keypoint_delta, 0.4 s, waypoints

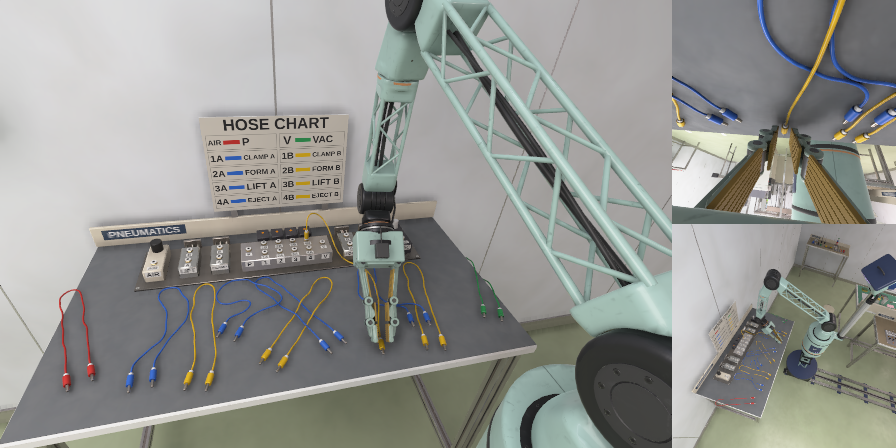R 145 688 565, 5 64 -76, 100 0 7, 23. Base. Camera 721, 3 56 83, 100 -5 0

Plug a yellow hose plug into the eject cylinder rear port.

R500503500500502500500502500 B500500500
